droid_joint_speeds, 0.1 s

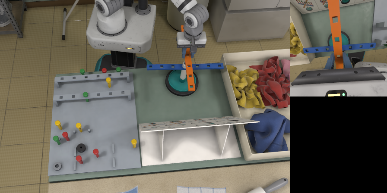R joints -53 16 99 0 65 44, 359 400 218, -1 0 -100, 16 -99 0, 26. Torso joints 470. Camera 1157 313 1208, -50 -6 -87, -13 99 1

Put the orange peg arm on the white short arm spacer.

[0.00, 0.02, 0.04, 0.00, -0.05, 0.00, 0.99, 0.000]
